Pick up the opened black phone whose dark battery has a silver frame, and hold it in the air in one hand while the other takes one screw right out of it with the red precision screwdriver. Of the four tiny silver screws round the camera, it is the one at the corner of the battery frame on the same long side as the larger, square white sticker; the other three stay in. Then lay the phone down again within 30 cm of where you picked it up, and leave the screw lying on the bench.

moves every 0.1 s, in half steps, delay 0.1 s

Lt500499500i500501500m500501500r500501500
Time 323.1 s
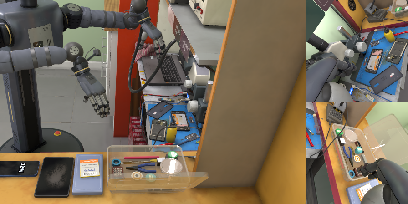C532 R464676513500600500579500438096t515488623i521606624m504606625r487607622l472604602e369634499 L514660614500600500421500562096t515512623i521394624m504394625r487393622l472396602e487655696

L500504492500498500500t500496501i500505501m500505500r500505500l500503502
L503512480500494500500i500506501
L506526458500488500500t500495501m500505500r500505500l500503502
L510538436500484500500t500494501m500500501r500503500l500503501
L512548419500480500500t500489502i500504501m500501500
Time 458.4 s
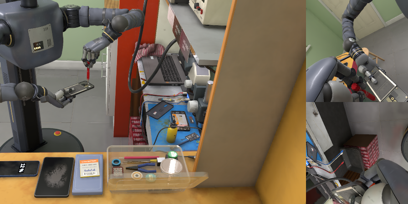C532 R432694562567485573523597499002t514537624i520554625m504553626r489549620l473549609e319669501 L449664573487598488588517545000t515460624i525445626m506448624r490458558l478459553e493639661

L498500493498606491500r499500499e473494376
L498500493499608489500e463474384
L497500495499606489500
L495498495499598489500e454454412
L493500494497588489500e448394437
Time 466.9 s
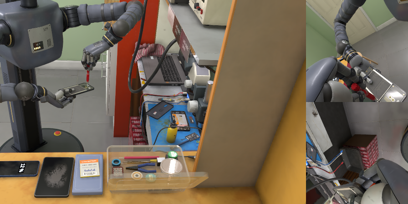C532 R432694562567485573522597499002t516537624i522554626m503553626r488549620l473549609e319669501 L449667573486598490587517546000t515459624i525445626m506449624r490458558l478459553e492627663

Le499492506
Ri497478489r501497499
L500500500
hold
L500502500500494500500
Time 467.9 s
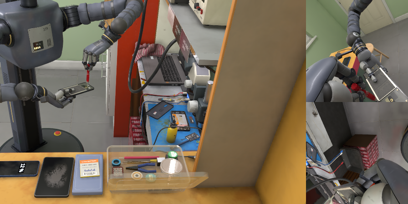C532 R432694562567485573522597499002t516537624i521554626m503553626r489549620l473549609e319668501 L449667573487598487573519566000t515459624i525445626m506449624r490458558l478459553e491624670

L500502502501462502500t500497499i498506498
L498500501501462502500r500500501
L498500501501464502500l501500501
L500502502501464502500t500496499
L498502501501462502500m500499501
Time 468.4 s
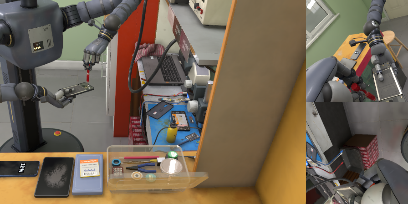C532 R432694562567485573522597499002t516537624i521554626m503553626r489549620l473549609e319669501 L448667573489598484546519587000t515460624i525445626m506449624r490458558l478459553e487615677

L498500501502464500500e464428503
L498500501500470500500
L498500500500478502500t500495499i498506498m500501500e476460498
hold
L502502500500496500500i498507498
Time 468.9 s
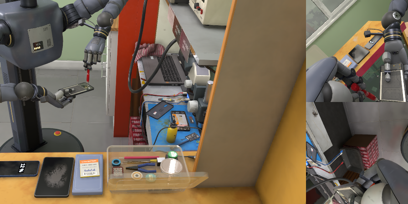C532 R432694562567485573522597499002t516537624i521554626m503553626r489549620l473549609e319669501 L448667573492598482519519596000t515460624i525445626m506448624r490458559l479459553e480600678

Lt501494498r500500499l500500499
hold
Li498508498
Rt501528488r500498499 Lt501494498m500502499
L500502502502498500500
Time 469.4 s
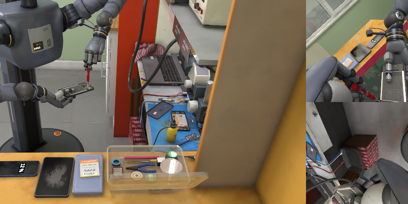C532 R432694562567485573522597499002t516537624i521554626m503553626r489549620l473549609e319669501 L448667573493598482517519597000t515459624i525445627m506449624r490458558l478459553e479600678

L498502501502490500500e497494497
L496500501500480500500e497492497
L496500501500472500500e497492495
L496502501501464502500
L496502501501460502500
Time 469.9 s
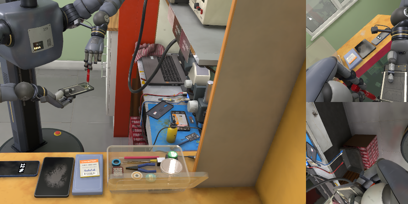C532 R432694562567485573522597499002t515537624i521554626m503553626r489549620l473549609e319668501 L448667574495598482504518598000t515460624i526446627m506449624r490458558l478459552e478598678

L496500499500460500500
L496500499500462500500
L496500499500462502500
L496502499501460502500
L496502499501460502500
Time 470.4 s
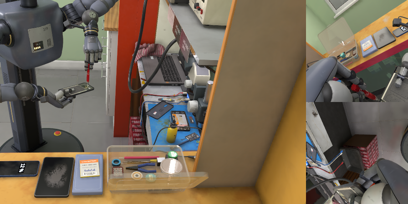C532 R432694562567485573522597499002t515537624i521554626m503553626r489549620l473549609e319668501 L447667574500598481469518593000t515460624i526446627m506449624r490458558l478459552e476594672

L496500499501462502500e480474458
L496500499501462502500
L496500499501462502500
L498502500501460502500
L498502500501460502500
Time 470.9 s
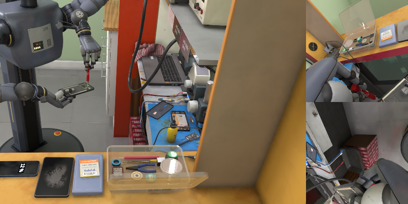C532 R432694562567485573522597499002t515537624i521554626m503553626r489549620l473549609e319668501 L447667574504599483438515577000t515460624i526446627m506449624r490458558l478459552e471588661

L496500499501462502500e467476452
L496500499501462502500
L496502499501464502500
L499502498500472502500
L500502500500480502500
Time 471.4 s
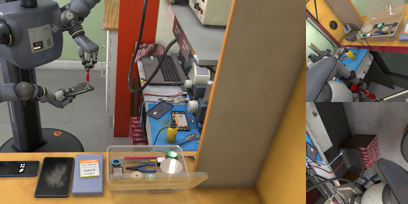C532 R432694562567485573522597499002t515537624i521554626m503553626r489549620l473549609e319668501 L446667574507599486415513551000t515460624i526446627m506449624r490458558l478459552e464583649

hold
hold
L498500500502492500500
L499500498501480502500
L499502496501470504500
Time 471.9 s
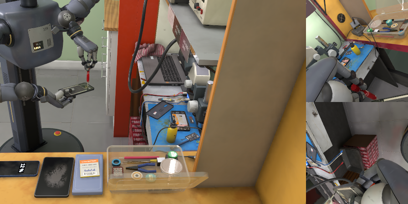C532 R432694562567485573522597499002t515537624i521554626m503553626r489549620l473549609e319668501 L446667574508599487410512541000t515460624i526446627m506449624r490458558l478459552e462582646

L499502496503462505500e475494467
L500502498502458507500
L500500498500456506500
L500500498501456504500
L501502496503456505500
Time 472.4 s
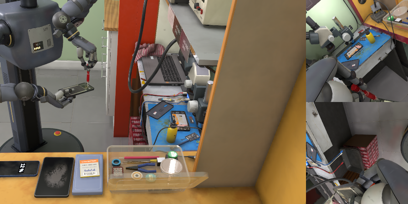C532 R432694562567485573522597499002t515537624i521554626m503553626r489549620l473549609e319669501 L446667573507599491401507508000t515460624i526446627m506449624r490458558l478459552e456581638

L501502496503456505500
L499502498503458505500
L499502498503458505500e484504471
L500502498501456504500
L500500498501456504500
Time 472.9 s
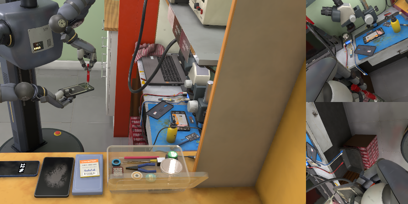C532 R432694562567485573522597499002t515537624i521554626m503553626r489549620l473549609e319668501 L447667573506600495405504469000t515460624i526446627m506449624r490458558l478459552e452582629

L499502498501456504500e504520474
L499502498501456504500e517528473
L500502500501456504500e527536476
L500502500501458504500e528538478
Rt500528488m501495498 L500502500501458504500e523534481
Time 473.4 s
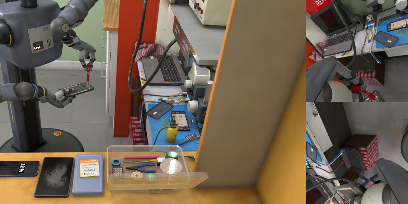C532 R432694562567485573522597499002t515537624i521554626m503553626r489549620l473549609e319668501 L447667572504600498425501433000t515460624i526446627m506449624r490458558l478459552e454588623

L500502500501456504500e494508484
L500502498501458502500e462482486
L499500498501466502500e453474488
L498500500500476502500e463480491
L500502500500486502500
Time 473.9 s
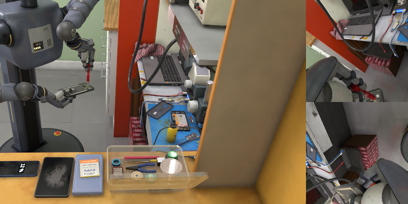C532 R432694562567485573522597499002t515537625i521554626m504553626r489549620l473549609e319668501 L447667572501600500455501411000t515460624i526446627m506449624r490458558l478459552e450588619

L502502500
hold
hold
L498498501
L500496502
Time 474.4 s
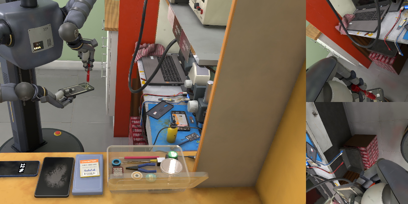C532 R432694562567485573522597499002t515537625i521554626m504553626r489549620l473549609e319668501 L447667572501600500461500408000t515460624i526446627m506449624r490458558l478459552e448587619

L500494500
L500492500t501494498i497506497
L500492500t501495499i497505498m501500500
L500494500r500500501l501500501
L500494500i498506498
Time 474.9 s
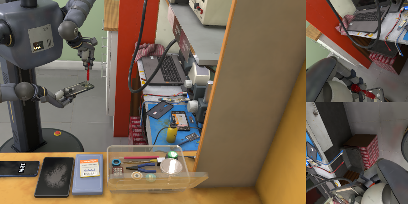C532 R432694562567485573523597499002t514537625i521553625m504553626r489550620l473549609e319668501 L447665572501600500461500408000t515460624i525446627m506449624r490458558l478459552e448586619

L500494500500504500500t500496499
Rt502528487 L500496502498520500500e520506509
L499496504496540501500e538512520
L499498504496564499500
L499498504497582495500
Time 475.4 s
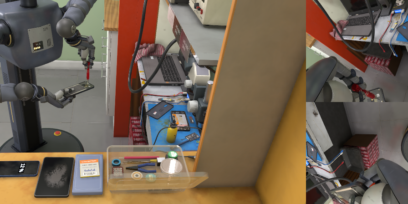C532 R432694562567485573523597499002t515537624i521554625m504553626r489551620l473549609e319668501 L446664572500600498447499415000t516460625i525445627m506449624r490458559l479459553e452587622

L497498503498590493500
L497500503498592493500t499494498i498507498m500501500e533494548
L499500504498592493500t499493498i498508498m500502500
L501500504497592495500r500500499l500500499
L501500504498592493500m500502499
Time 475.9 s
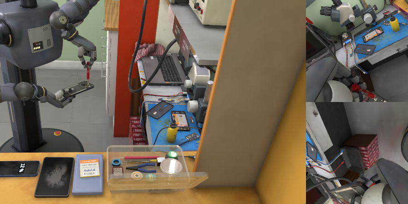C532 R432694562567485573523597499002t515537624i521554625m504553626r489551620l473549609e319668501 L446664572503600495402502482000t515460624i526445627m506449625r490458559l479459553e459586633

L499500504496592493500t500492497
L501500504498592493500r500500499e559528587
L503500505498592493500
L503500505497592495500e558552597
L503500503497592495500
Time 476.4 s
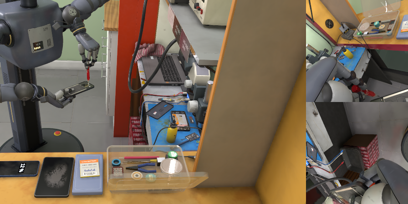C532 R432694562567485573523597499002t515537624i521554625m504553626r489551620l473549609e319669501 L446664573502600490423508563000t515460624i526446627m506450624r490458558l478459552e474592654

Rt503528487r500496498 L503500503498590493500
L504500501497586495500e530558569
L504500499497570495500
L504498499497554497500
L502500499498532500500
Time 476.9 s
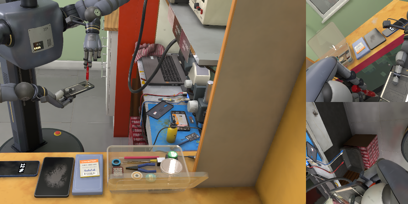C532 R432694562567485573523597499002t515537624i521554625m504553626r488550620l473549609e319669501 L447664574499599488491512599000t515460624i526446627m506450624r490458558l478459552e484607674

L502502499500512500500t500494498i497505498
L500502500r500500501l500500501
hold
Lm499500500
hold
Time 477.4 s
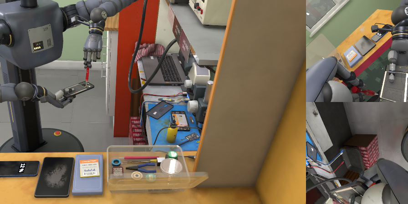C532 R432694562567485573523597499002t515537624i521554625m504553626r488550620l473549609e319668501 L447664573498599487505513599000t515462625i525447626m506451624r490458558l478459553e485610676

hold
L500498500502500500500
L498498500504498499500
L498498500506496500500
L499496498509496498500
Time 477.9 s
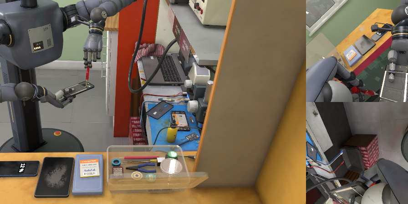C532 R432694562567485573523597499002t515537624i521554625m504553626r488550620l473549609e319669501 L447664574498599489505511599000t514462625i525447626m505451624r490458559l478459553e485609675

L499496498511494499500
Rt504528488r501495498 L499498498511494499500
L499500498511494499500
L499500498509494498500
L499502498509496498500
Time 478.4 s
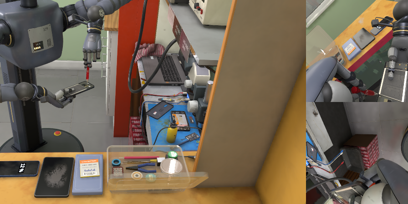C532 R432694562567485573523597499002t515537624i521554625m504553626r488550620l473549609e319669501 L447664573499600498500502600000t514462625i525447626m505451624r490458559l478459553e484606670

L500502498506496500500
hold
hold
hold
L502502500
hold
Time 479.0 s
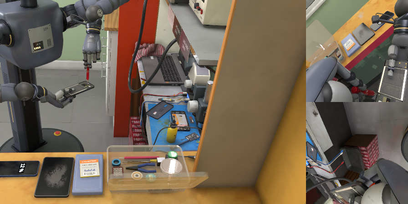C532 R432694562567485573523597499002t515537624i521553625m504553626r489550620l473549609e319669501 L447664573500600502497498600000t514462625i525447626m505451624r490458559l478459553e483604667

hold
hold
L498500501
hold
L500502502
hold
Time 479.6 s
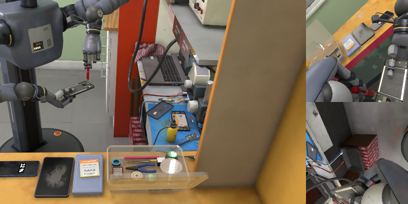C532 R432694562567485573523597499002t515537624i521553625m504553626r489550620l473549609e319669501 L447665573500600502497498600000t514462625i525447626m505451624r490458559l478459553e483604667

L500502500
L500502500
L500504500
L500506500e497494497
L500506500e497494497
